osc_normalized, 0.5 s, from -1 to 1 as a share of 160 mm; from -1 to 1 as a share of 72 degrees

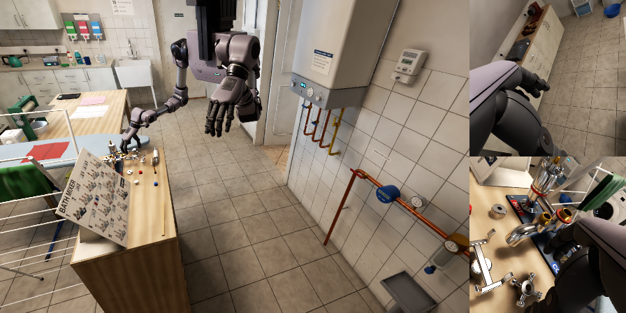R 419 -364 68, 2 3 -100, 99 -14 1, 74, tips 15 3 125, 25 92 126, 5 91 125, -11 40 66, -27 37 59. L 593 425 530, 0 0 -100, -100 0 0, 96, tips 15 12 123, 26 -105 124, 5 -106 125, -16 -106 122, -40 -102 103. Base. Camera 1106 770 831, -72 -41 -57, -51 86 3

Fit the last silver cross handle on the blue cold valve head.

[-0.001, 0.011, -0.049, -0.017, 0.012, 0.023, -0.42, 0.001, 0.021, 0.000, -0.002, -0.013, -0.001, 0.000, -0.018, 0.000, 0.000, -0.006, -0.001, 0.000, 0.000, 0.000, 0.000, 0.000, 0.000, 0.000, 0.000, 0.000, -1.00, 0.000, 0.000, 0.000, 0.000, 0.000, 0.000, 0.000, 0.000, 0.000, 0.000, 0.000, 0.000, 0.000, 0.000, 0.000, 0.000, 0.000, 0.000]
